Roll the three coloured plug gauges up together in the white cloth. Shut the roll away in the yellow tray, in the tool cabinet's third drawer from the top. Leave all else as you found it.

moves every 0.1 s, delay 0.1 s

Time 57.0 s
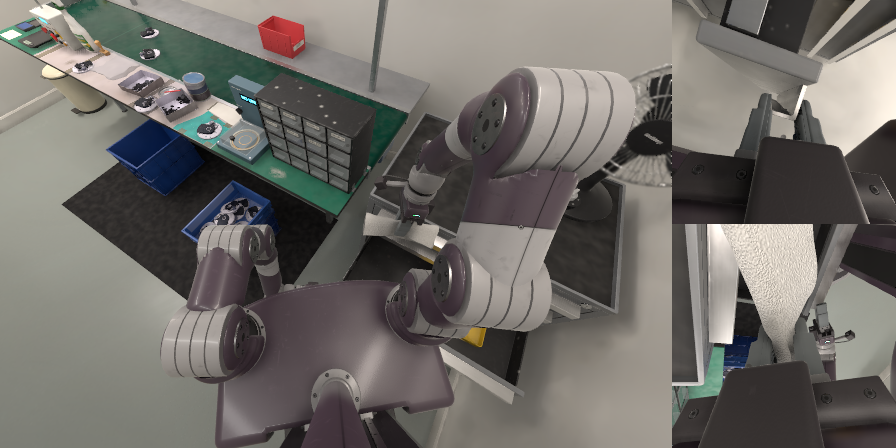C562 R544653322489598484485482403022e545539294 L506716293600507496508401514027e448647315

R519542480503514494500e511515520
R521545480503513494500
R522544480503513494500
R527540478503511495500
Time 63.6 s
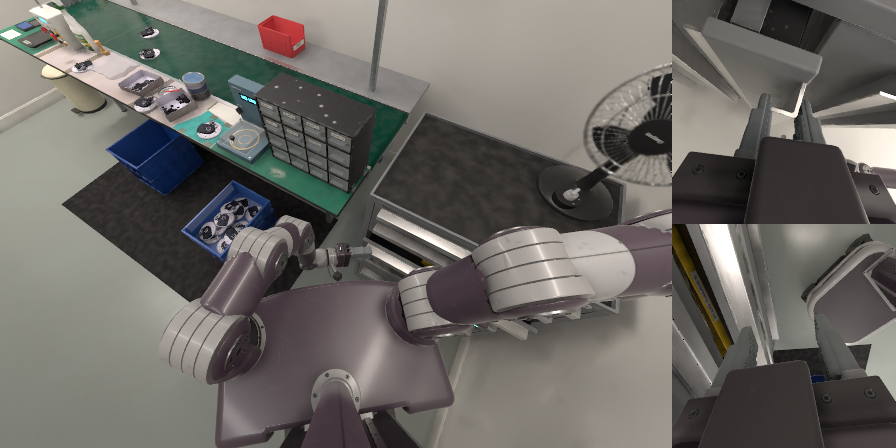C562 R592693279503600506452507412062e597566276 L534716338598510517508401514027e473643318

L510500518
L506500512498497503500
L502500505
L500500502498498502521
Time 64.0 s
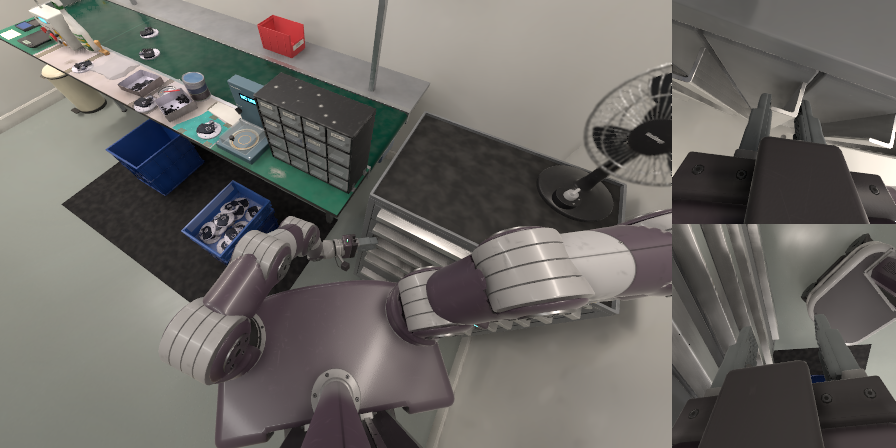C562 R592693279503600506452507412062e597566275 L538716344598511519508401514027e474644317

hold
hold
L500500500
L496500494
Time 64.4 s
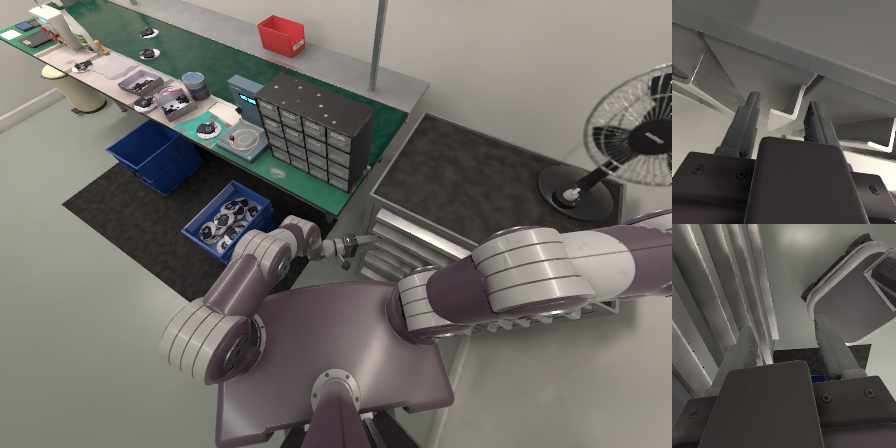C562 R592693279503600506452507412062e596566275 L538717345597513520510402516048e474643318

L490500484499501500500
L485500476499503500500
L483500474500503499500
L483499473500503499500
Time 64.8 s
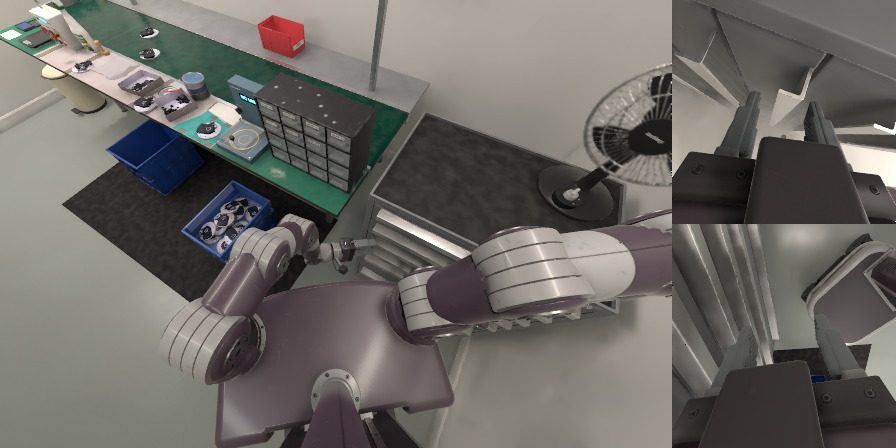C562 R592693279503600506452507412062e597566275 L534717338597513518510402517048e472642318

L484499473500504499500
L488499479
L493500490
hold
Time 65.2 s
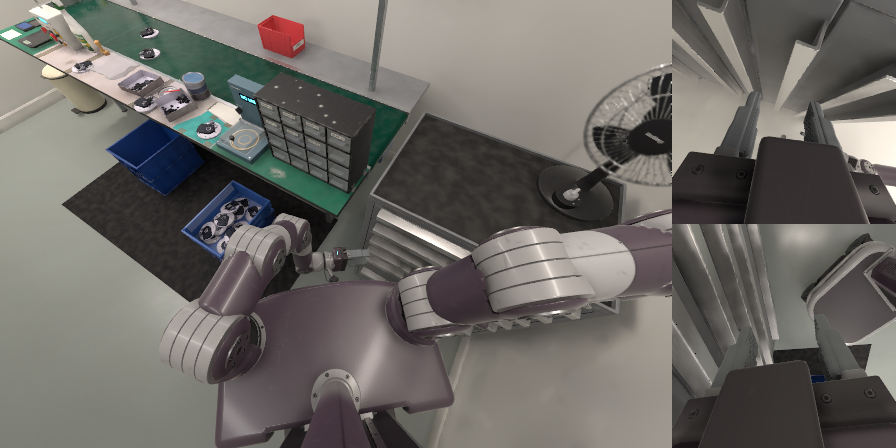C562 R592693279503600506452507412062e597566275 L529716330598512515510402516048e470641318

hold
L500499499
hold
hold
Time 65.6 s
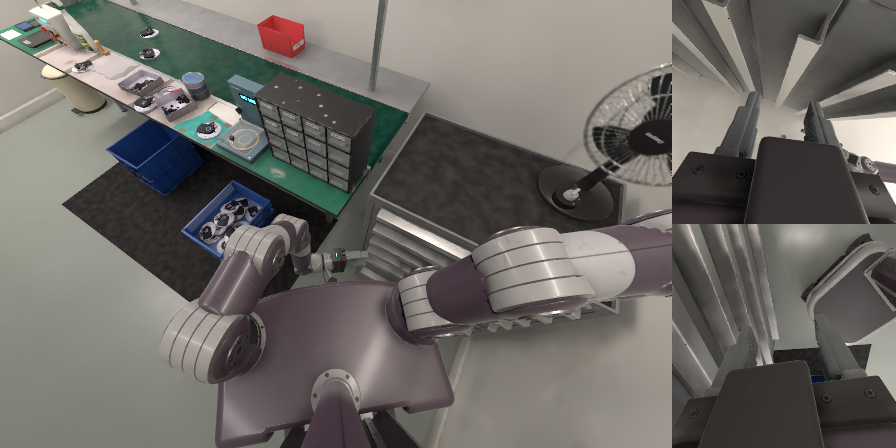C562 R592693279503600506452507412062e597566275 L528717329598512514510402516048e470642318

hold
hold
hold
hold
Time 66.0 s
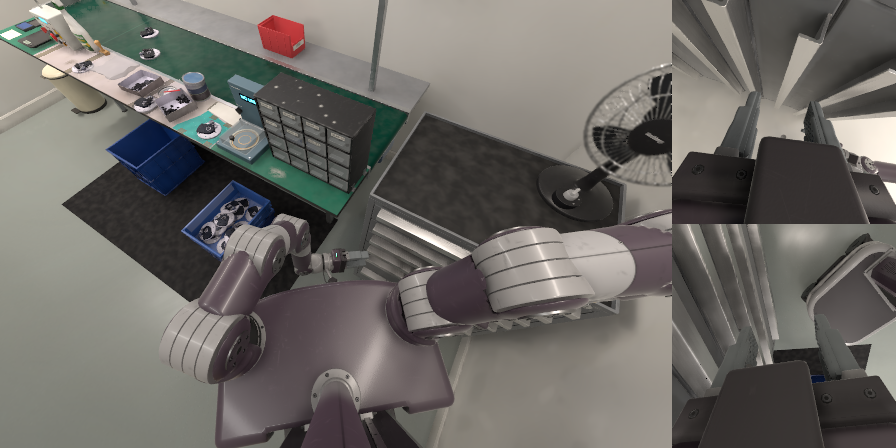C562 R592693279503600506452507412062e597566275 L528717329598512514510402516048e470641318

hold
hold
hold
hold
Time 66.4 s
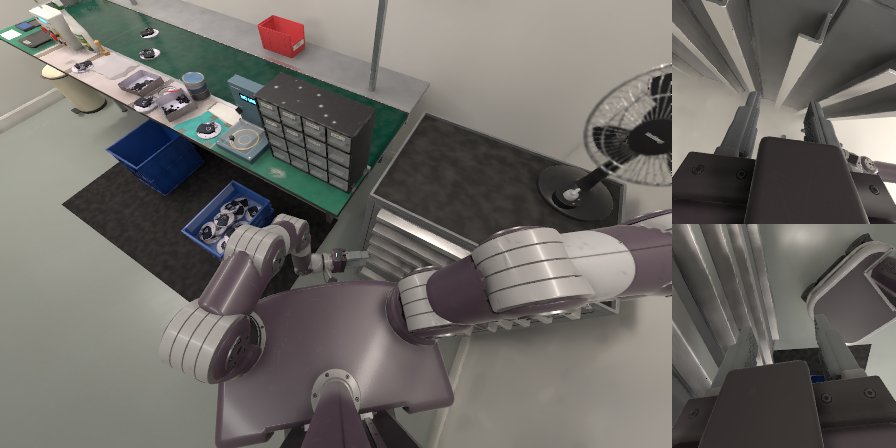C562 R592693279503600506452507412062e597566275 L528717329598512514510402516048e470641318

done
